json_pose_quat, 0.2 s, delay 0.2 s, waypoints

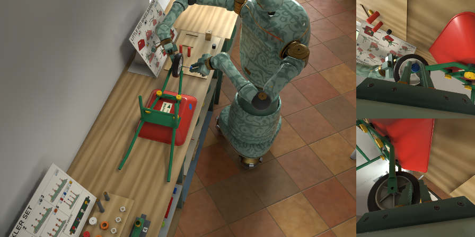R 548 -159 966, 4 83 -55, -31 -52 -80, 20. L 493 -60 1011, 42 -64 -64, 67 70 -25, 21. Base. Camera 1188 1108 2391, -27 -53 -80, -89 46 0
{"right": {"position": [0.548, -0.159, 0.966], "rotation": [0.470, -0.869, 0.145, 0.058], "gripper": 0.020}, "left": {"position": [0.493, -0.060, 1.011], "rotation": [0.332, 0.289, 0.860, -0.260], "gripper": 0.021}, "base": [0.000, 0.000, 0.000]}

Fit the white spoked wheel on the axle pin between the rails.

{"right": {"position": [0.548, -0.159, 0.967], "rotation": [0.471, -0.868, 0.144, 0.060], "gripper": 0.000}, "left": {"position": [0.515, -0.082, 1.013], "rotation": [0.336, 0.285, 0.859, -0.260], "gripper": 0.000}}
